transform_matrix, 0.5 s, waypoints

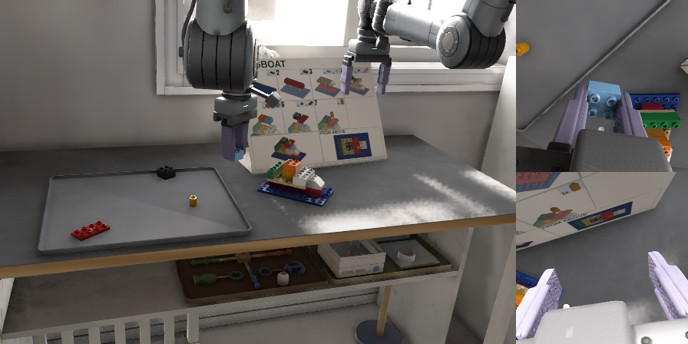R 486 -246 209, 0 0 -100, 0 -100 0, 94. L 356 133 104, 0 0 -100, 60 -80 0, 30. Base. Camera -666 417 486, 88 -30 -38, -30 -95 6
right matrix: 1.000 0.000 0.000 0.486 0.000 -1.000 -0.001 -0.246 0.000 0.001 -1.000 0.209; gripper: 0.094
left matrix: 0.803 0.596 0.002 0.356 0.596 -0.803 0.002 0.133 0.003 -0.001 -1.000 0.104; gripper: 0.030
base: 0.000 0.000 0.000

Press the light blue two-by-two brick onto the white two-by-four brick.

right matrix: 1.000 0.000 0.000 0.486 0.000 -1.000 0.000 -0.246 0.000 0.000 -1.000 0.210
left matrix: 0.688 0.726 -0.005 0.331 0.726 -0.688 0.002 0.015 -0.002 -0.005 -1.000 0.114; gripper: 0.000
